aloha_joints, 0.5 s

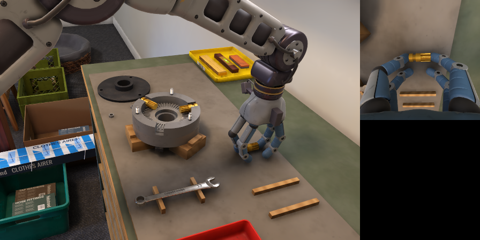R joints -7 46 72 0 62 7, 992 80 28, -1 0 -100, 100 0 -1, 40, tips 18 -28 146, 18 28 147, -18 21 146, -18 -23 146. Torso joints 293. Base. Camera 617 -377 483, 31 77 -56, 94 -35 4
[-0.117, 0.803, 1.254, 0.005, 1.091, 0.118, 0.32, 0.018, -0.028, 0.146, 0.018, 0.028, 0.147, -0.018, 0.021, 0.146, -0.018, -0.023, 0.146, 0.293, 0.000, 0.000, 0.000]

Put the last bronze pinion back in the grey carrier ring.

[-0.125, 0.724, 1.234, 0.004, 1.190, 0.065, 0.20, 0.018, -0.024, 0.146, 0.018, 0.022, 0.146, -0.018, 0.022, 0.146, -0.018, -0.023, 0.146, 0.293, 0.000, 0.000, 0.000]
